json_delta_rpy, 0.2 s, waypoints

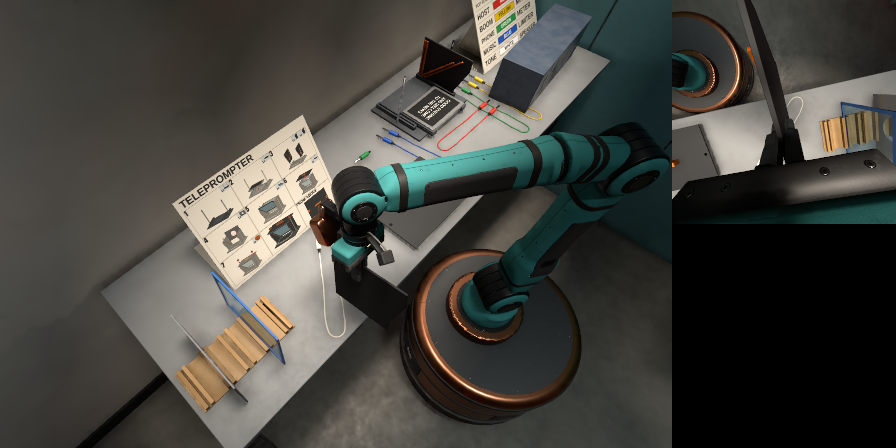R 383 383 249, -15 15 -98, 19 98 12, 5. Base. Camera 216 742 1058, 29 -46 -84, -85 -53 0

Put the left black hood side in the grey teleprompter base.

{"arm": {"position": {"x": 12.1, "y": -75.2, "z": 0.0}, "rotation": {"roll": 1.6, "pitch": -1.5, "yaw": 2.5}, "grip": 0.00}, "base": {"forward": -0.1, "left": 0.7, "turn_left": 0.0}}
